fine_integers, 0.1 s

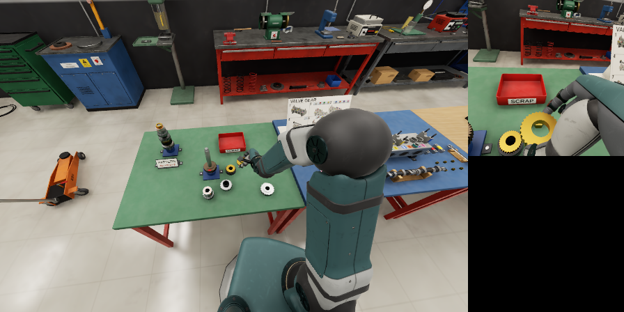R 478 299 196, 4 55 -84, 100 -8 0, 31, tips 14 15 124, 15 78 126, 6 45 63. Base. Camera 12 196 841, 59 19 -79, 30 -95 0
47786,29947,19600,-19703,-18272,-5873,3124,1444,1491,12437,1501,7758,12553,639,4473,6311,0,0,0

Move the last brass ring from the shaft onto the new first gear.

48057,25078,17389,-20586,-17484,-6135,1592,1612,3642,12036,1717,5668,12149,639,4474,6301,11,0,-2
